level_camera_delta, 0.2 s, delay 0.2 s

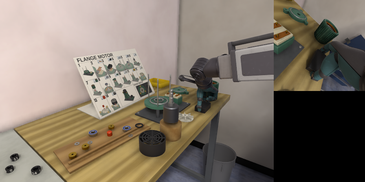R 302 354 770, 0 100 0, 63 0 78, 75, tips 16 5 123, 24 95 121, 7 93 123, -8 29 70, -17 30 60. Base. Camera 1194, -1 33 94, 100 4 0

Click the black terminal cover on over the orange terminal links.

R494483504500490500485t502531496i500488502m500481498r500500495l501501497 B500500500
